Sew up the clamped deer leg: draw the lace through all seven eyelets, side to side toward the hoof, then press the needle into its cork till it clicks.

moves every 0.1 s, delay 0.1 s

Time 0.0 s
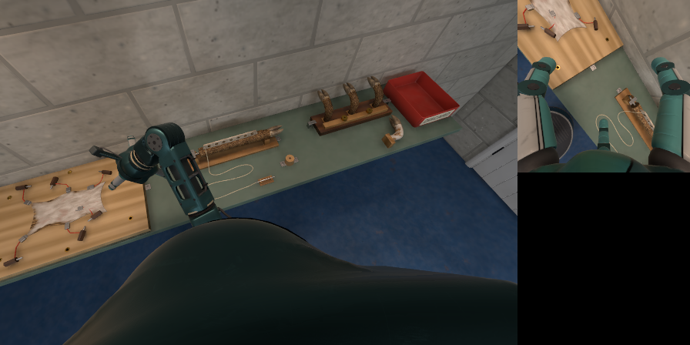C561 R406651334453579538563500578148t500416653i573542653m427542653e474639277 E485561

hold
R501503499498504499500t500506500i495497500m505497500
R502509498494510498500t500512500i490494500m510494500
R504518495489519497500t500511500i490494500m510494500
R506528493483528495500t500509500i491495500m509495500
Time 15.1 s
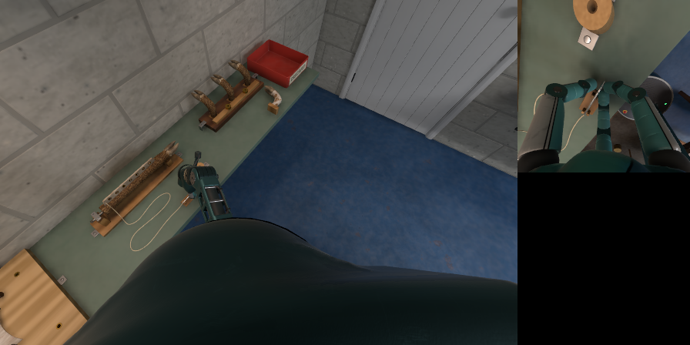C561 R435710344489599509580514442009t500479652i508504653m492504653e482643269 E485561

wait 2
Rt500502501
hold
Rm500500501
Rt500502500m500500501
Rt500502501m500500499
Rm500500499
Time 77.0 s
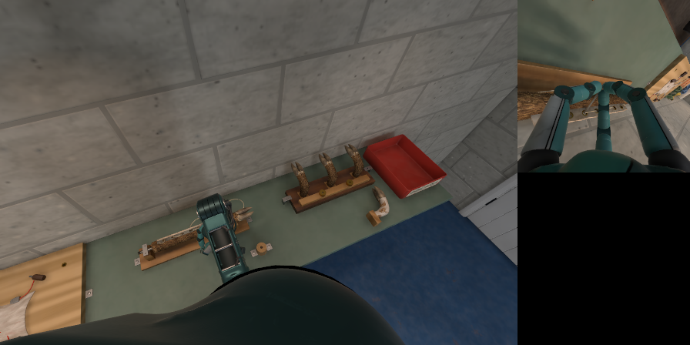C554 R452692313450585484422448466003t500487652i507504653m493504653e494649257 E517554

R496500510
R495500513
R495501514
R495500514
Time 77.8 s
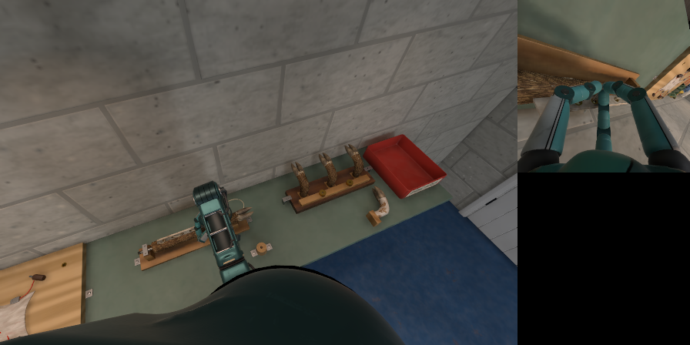C554 R447692322450585484422447466003t500487652i507504653m493504653e490646266 E517554

hold
hold
hold
Rt500497499i500500499m499501499
Rm498501500
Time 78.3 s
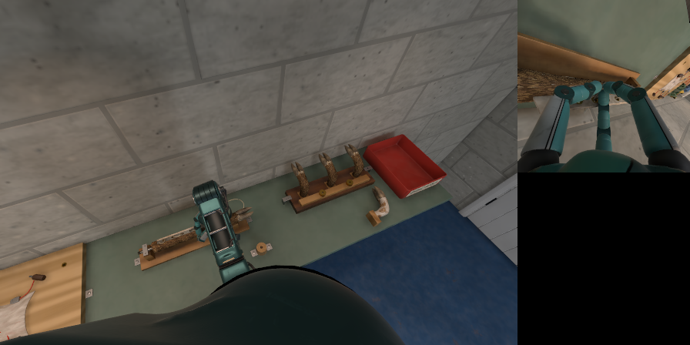C554 R447692322450585484422447466003t500487652i507504653m493504653e490646267 E517554

Rt500497500
Rt500497500m501500500
Rt500496500
Rt500496500
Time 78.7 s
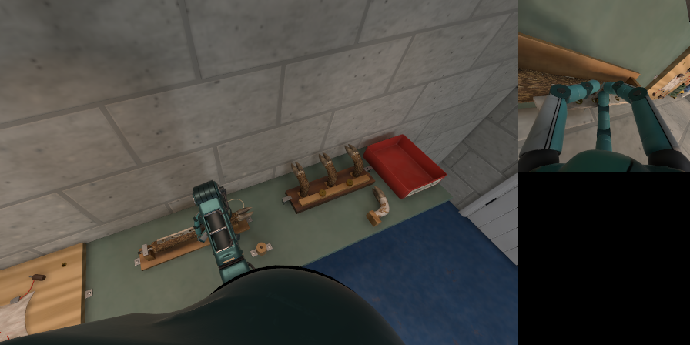C554 R447692322450585484422448466007t500483652i507504652m491505653e490646267 E517554

Rt500497501
Rt500498501
hold
hold
R503492501
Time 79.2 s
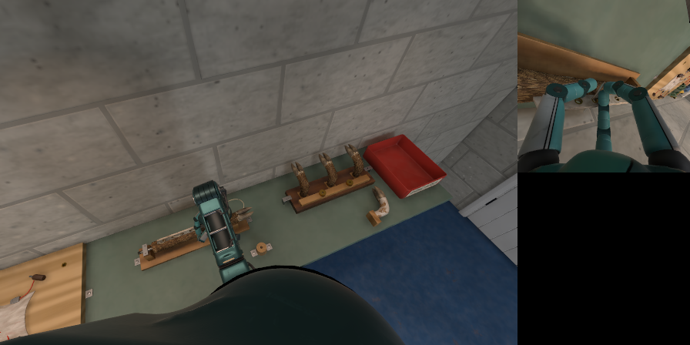C554 R447692322450585484422448466010t500479652i508504652m492505653e490646267 E517554

R505483503501500501500
R500478512502499501500
R493479521501498501500
R486489531498497499500
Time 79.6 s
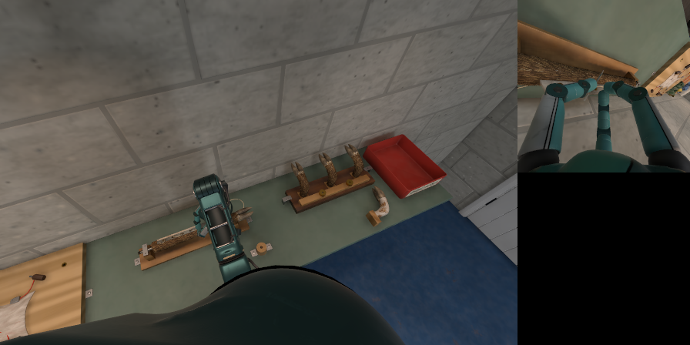C554 R448685326449585485423447464010t500479652i508504652m492505653e489646269 E517554

R484502535496496498500
R489511524496497499500
R496515509
R500511500
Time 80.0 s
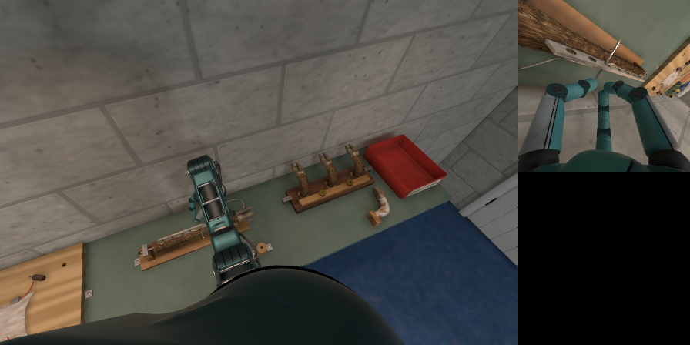C554 R443687336451584478424446464010t500479652i508504652m492505653e484638282 E517554

hold
hold
hold
hold
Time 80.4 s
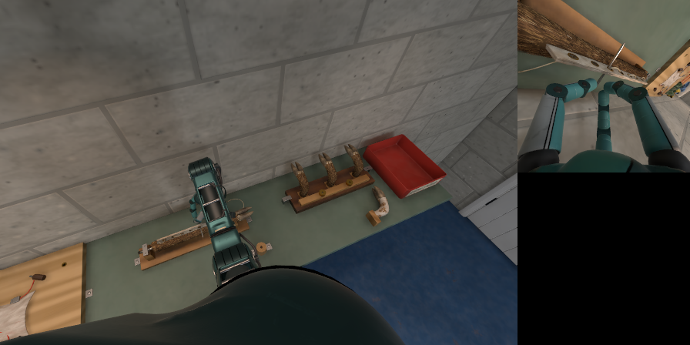C554 R442689336451584479424447463010t500479652i508504652m492505653e483639282 E517554

hold
hold
R499502499
R498505499
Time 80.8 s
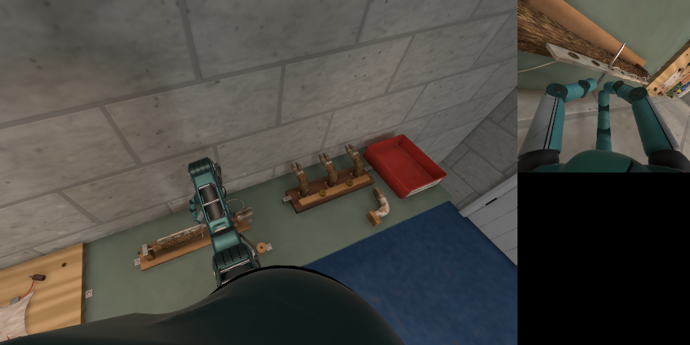C554 R442689336451585479424447463010t500479652i508504652m492505653e484639282 E517554

R497507500500501499500
R496507500
R497505499
R500503499
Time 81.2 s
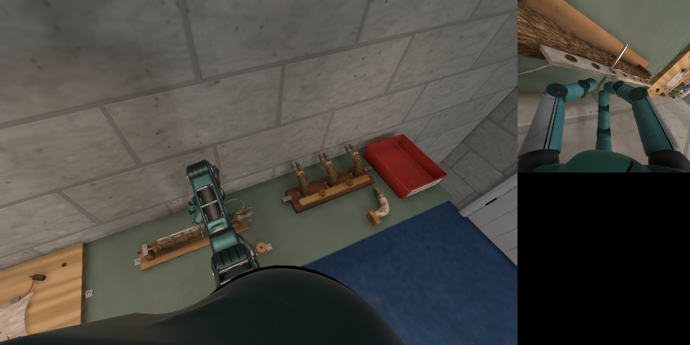C554 R441692336451585479423447464010t500479652i508504652m492505653e483638282 E517554

R501502500
R502501501
hold
hold
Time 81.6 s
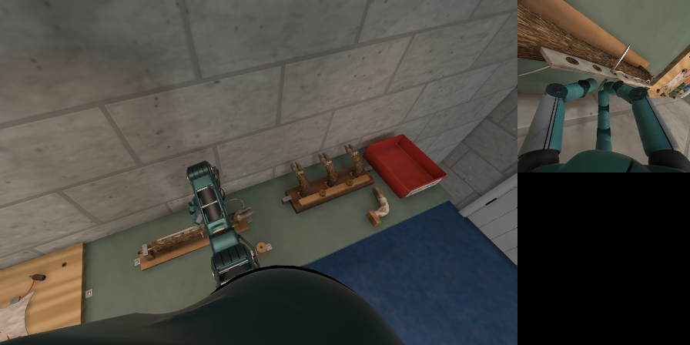C554 R441692336451585479423447464010t500479652i508504652m492505653e483639282 E517554

hold
Rt500502501
hold
Rt500502501
Rt500503500
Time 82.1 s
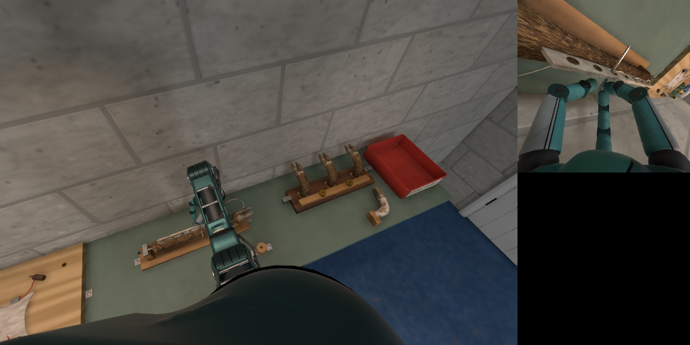C554 R441692336451585479423447464009t500480653i508504652m492505653e483639282 E517554

Rt500504500
Rt500504499
Rt500505499
hold
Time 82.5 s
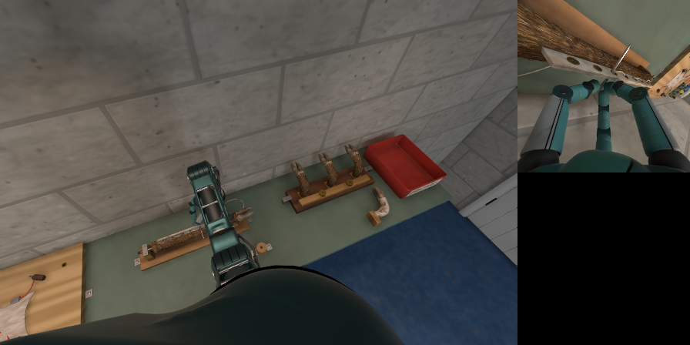C554 R441692336451585479423447464006t500485653i508504652m492505653e483639282 E517554

Rt500503499
Rt500505499i499499500m502499499
Ri498499500m503499498
Rt500505498
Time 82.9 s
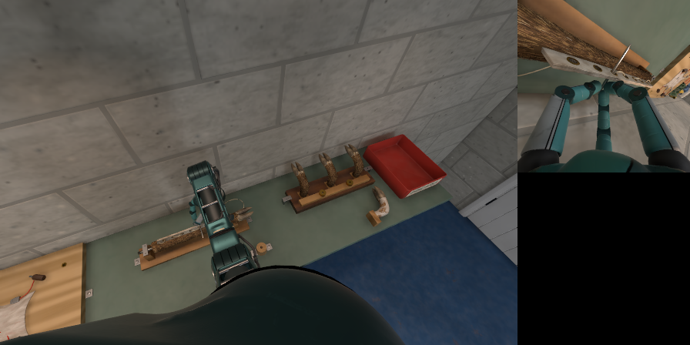C554 R441692336451585479423447464004t500487653i508504652m492505653e483639282 E517554

Rt500505498m503498498
Rt500505497
Ri497498499m504498498
hold
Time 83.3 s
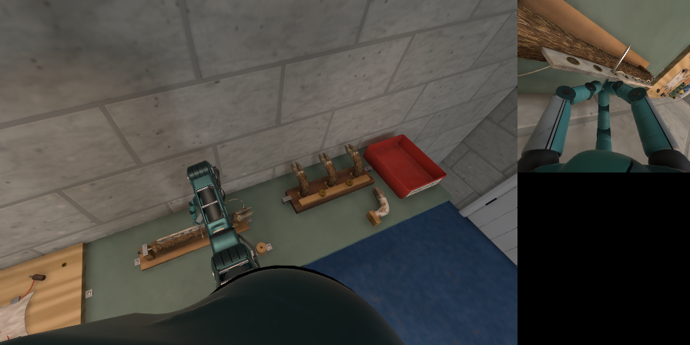C554 R441692336451585479423447464004t500488653i508504653m492504652e483639282 E517554

hold
R497500506
R495500512
R493499517
